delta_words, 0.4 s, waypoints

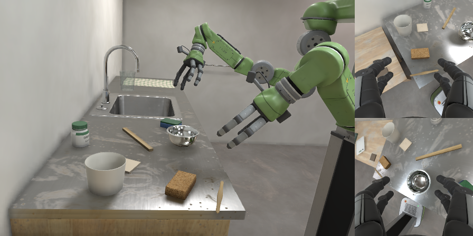R 50 200 1119, -27 82 -50, -45 36 82, 98, tips 18 -58 147, 18 56 147, -18 56 147, -18 -56 147. L 159 228 632, -61 75 24, 43 6 90, 98, tips 18 58 147, 18 -56 147, -18 -56 147, -18 55 147. Camera 454, 2 30 95, 100 -8 0

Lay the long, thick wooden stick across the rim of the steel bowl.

R left 48 up 1 near 18 tipaway 8 cw 17 tipright 2 close 27t500511500i500482491m500482491r500518491 L right 1 up 3 away 15 tipnear 1 ccw 17 tipleft 1 close 27t500489499i500518490m500518490r500482490
